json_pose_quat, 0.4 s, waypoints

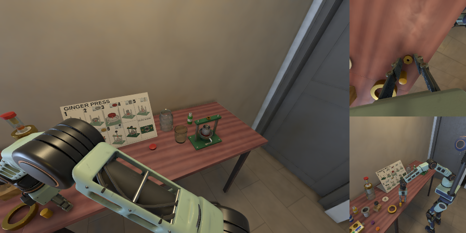R 326 533 940, 1 0 -100, -66 -75 -1, 40. Base. Camera 4 114 1574, 78 -19 -60, -24 -97 0
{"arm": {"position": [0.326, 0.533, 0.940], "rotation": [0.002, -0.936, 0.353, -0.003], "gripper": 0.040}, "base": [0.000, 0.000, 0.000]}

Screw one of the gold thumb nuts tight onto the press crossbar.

{"arm": {"position": [0.326, 0.533, 0.939], "gripper": 0.022}}
